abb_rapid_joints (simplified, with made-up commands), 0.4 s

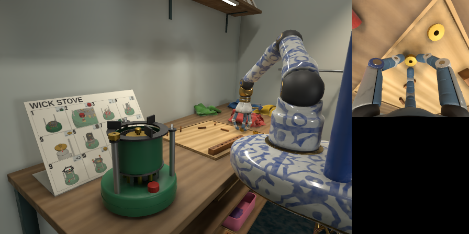R joints 72 58 30 82 -33 49 -130, 391 -436 30, 1 0 -100, -14 99 0, 31, tips 0 -23 146, 20 11 146, -20 12 147. Torso joints 576. Base. Camera -51 717 394, 60 -76 -25, -78 -63 1
MoveAbsJ [71.7,57.8,29.8,81.8,-33.0,48.9,-129.8], v10, fine, tool0;
g_MoveTo 30.8;
Set_thumb [0.0,-23.5,146.3];
Set_index [20.3,11.5,146.2];
Set_middle [-20.2,11.8,146.5];
Set_torso [576.0];
Set_base [0.0,0.0,0.0];

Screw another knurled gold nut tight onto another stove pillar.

MoveAbsJ [71.7,58.2,29.4,82.1,-33.3,48.0,-129.5], v20, fine, tool0;
g_MoveTo 19.7;
Set_thumb [0.0,-18.5,146.3];
Set_index [14.5,8.5,146.3];
Set_middle [-14.2,7.7,146.6];
Set_base [0.1,0.0,0.0];
